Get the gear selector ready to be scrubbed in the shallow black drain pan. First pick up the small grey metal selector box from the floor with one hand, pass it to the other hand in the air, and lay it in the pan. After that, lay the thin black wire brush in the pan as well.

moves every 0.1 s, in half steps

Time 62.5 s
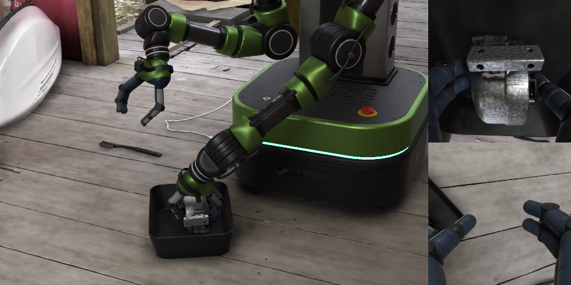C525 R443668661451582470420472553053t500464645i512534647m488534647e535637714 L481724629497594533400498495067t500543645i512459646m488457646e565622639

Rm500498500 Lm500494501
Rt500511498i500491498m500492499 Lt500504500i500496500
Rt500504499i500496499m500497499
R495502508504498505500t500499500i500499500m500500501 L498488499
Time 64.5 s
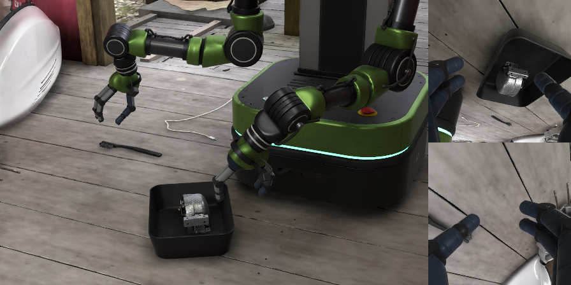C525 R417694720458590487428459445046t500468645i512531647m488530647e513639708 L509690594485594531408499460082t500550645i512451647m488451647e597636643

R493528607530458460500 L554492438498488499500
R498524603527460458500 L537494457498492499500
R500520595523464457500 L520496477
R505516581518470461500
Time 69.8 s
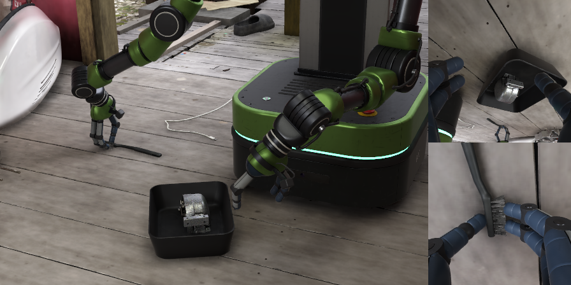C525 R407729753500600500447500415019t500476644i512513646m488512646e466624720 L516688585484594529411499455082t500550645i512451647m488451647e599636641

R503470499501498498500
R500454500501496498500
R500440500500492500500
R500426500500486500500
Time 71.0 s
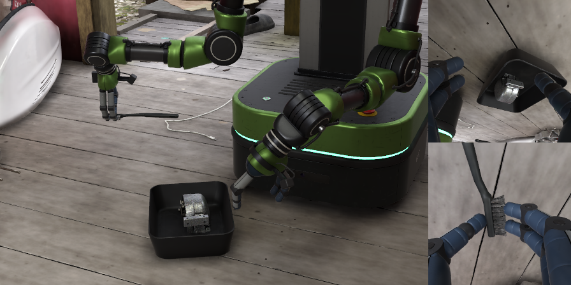C525 R417697732500600501491501400019t500476644i512513646m488512646e501638709 L516688585484594529411499455082t500550645i512451647m488451647e599636641

R559494379498448499500
R559498379498446499500
R559500379498444499500
R562500378498444499500
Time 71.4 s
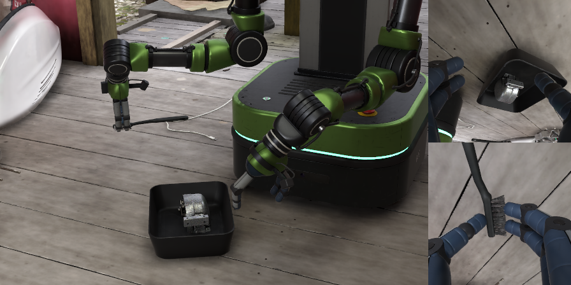C525 R428696708500600501527501404019t500476644i512513646m488512646e515639708 L516688585484594529411499455082t500550645i512451647m488451647e599636641

R562500378498442499500
R560500377498442499500
R559500379498442499500
R559500379498442499500
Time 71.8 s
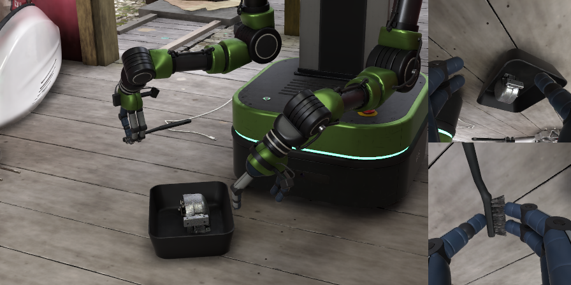C525 R438696687500600502558502419019t500476644i512513646m488512646e524639712 L517688585484594529411499455082t500550645i512451647m488451647e599636641

R561500380497442498500
R560500377497442498500
R560500377497442498500
R560500377497442501500
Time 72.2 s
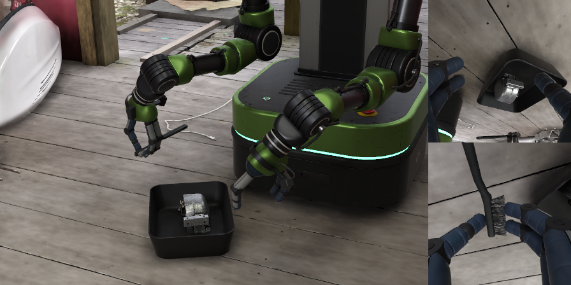C525 R447696668500600502580501440019t500476644i512513646m488512646e524639715 L517688585484594529411499455082t500550645i512451647m488451647e599636641

R560500377497444501500
R560500377498444499500
R560500377497446498500
R560500377497448498500
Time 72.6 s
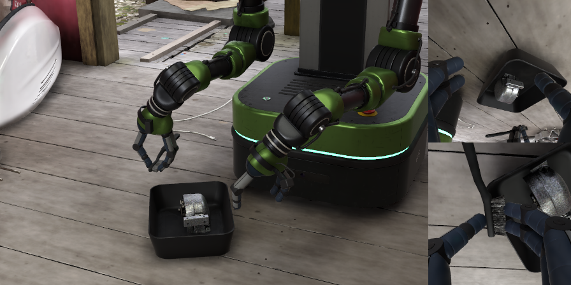C525 R458696644499600501597501474019t500476644i512513646m488512646e520639714 L517688585484594529411499455082t500550645i512451647m488451647e599636641

R560500377497450498500
R560500377498450499500
R560502377498452499500t500521492i500482492
R560504377498456499500
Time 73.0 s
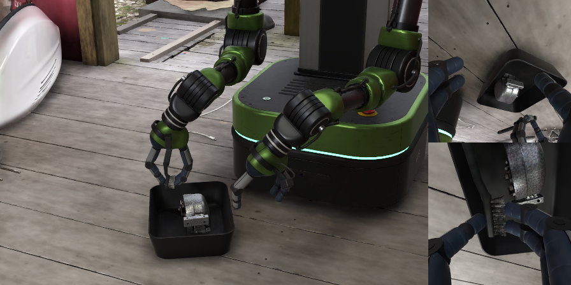C525 R467696626499600501600501500019t500476644i512513646m488512646e515639706 L517688585484594529411499455082t500550645i512451647m488451647e599636641

R556516384499460497500
R550534397499464497500
R538556422498470499500
R524576456498480499500
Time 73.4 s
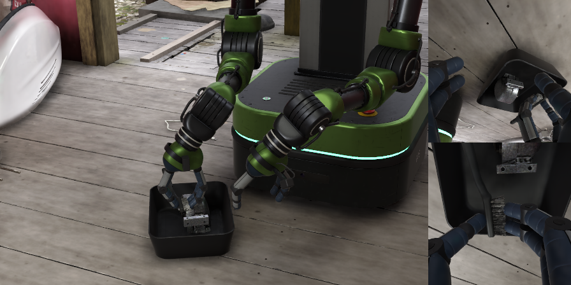C525 R476703606500600501597500524019t500476645i512513646m488512646e513638694 L517688585484594529411499455082t500550645i512451647m488451647e599636641

R510586480498488499500
R503586495
R500578500
R500568500
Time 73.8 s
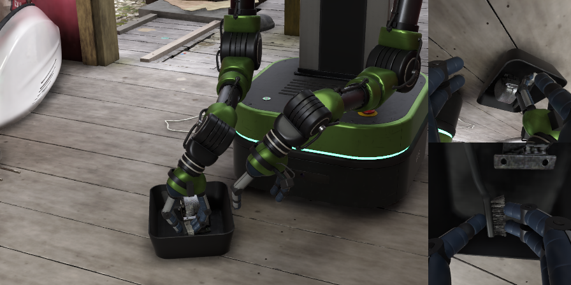C525 R477717605500600501596499527019t500476645i512513646m488512646e512638690 L517688585484594529411499455082t500550645i512451647m488451647e599636641

R499558502
R500550500
R500540500
R502530501
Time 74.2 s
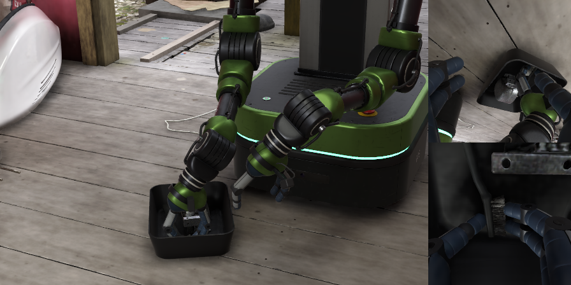C525 R477727605500600501596499527019t500476645i512513646m488512646e511637687 L517688585484594529411499455082t500550645i512451647m488451647e599636641

R499518502
R500508500
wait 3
Rt500511497i500491497m500491497
Rt500499500i500499500m500499500
Rt500499500i500501500m500501500
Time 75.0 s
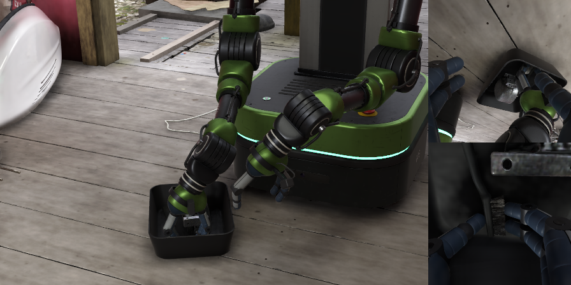C525 R477728605500600501596500527022t500474645i512513646m488512646e511637686 L517688585484594529411499455082t500550645i512451647m488451647e599636641

Rt500498500i500503500m500503500
R501504503t500497500i500504500m500505500
Rt500495500i500510500m500510500
Rt500494501i500513501m500514501
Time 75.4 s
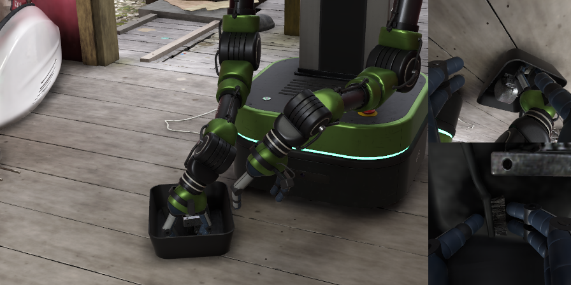C525 R477728605500600500596500527026t500473644i512516646m488516646e511637686 L517688585484594529411499455082t500550645i512451647m488451647e599636641

Rt500493501i500514501m500514501
R501492503t500493502i500512501m500512501
R501476503t500500501i500506501m500506501
R500448500t500504500i500497500m500497500
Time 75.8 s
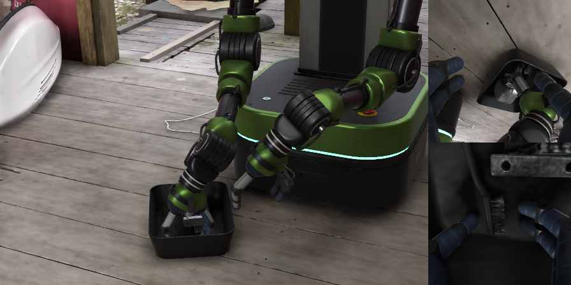C525 R477726605500600501596500527045t500467646i512530647m488530647e511637687 L517689585484594529411499455082t500550645i512451647m488451647e599636641

R500420500t500514497i500487498m500488498
R503402502501502498500t500503500i500497500m500497500
R511388505502506494500t500506499i500496499m500496499
R532402516501512487500t500498501i500504501m500503501
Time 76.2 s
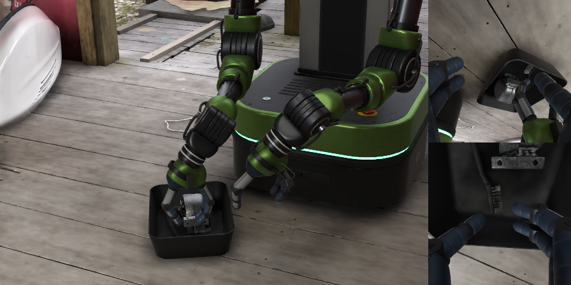C525 R478712605501600501597499526031t500475645i512523646m488523646e512638692 L517688585484594529411499455082t500550645i512451647m488451647e599636641

R566432531503518481500
R591472544505522474500
R601504546506522473500i500501500
R587530542506520475500
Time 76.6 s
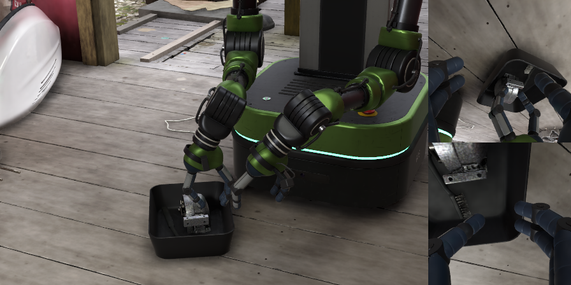C525 R493704612516599501598484513034t500474645i512525647m488525647e514639698 L517688585484594529411499455082t500550645i512451647m488451647e599636641

R566552531503516481500
R539564520501512487500
R520564510
R507556504
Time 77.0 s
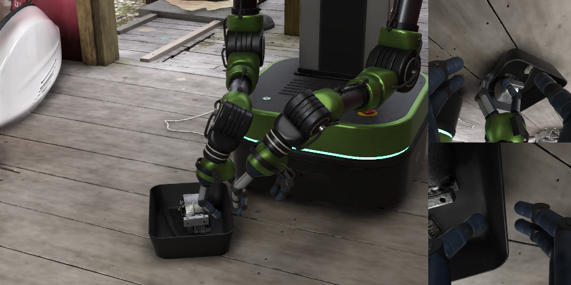C525 R500715615523597501597477506034t500474645i512525647m488525647e515639700 L517688585484594529411499455082t500550645i512451647m488451647e599636641

R502546501501500498500
R500532500
hold
R500506500
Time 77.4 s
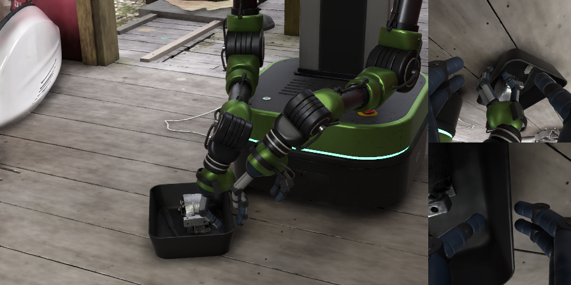C525 R500720615524597502597476506034t500474645i512525647m488525647e515639698 L517688585484594529411499455082t500550645i512451647m488451647e599636641

hold
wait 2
Rt500505500i500495500m500495500
hold
Ri500495500m500495500
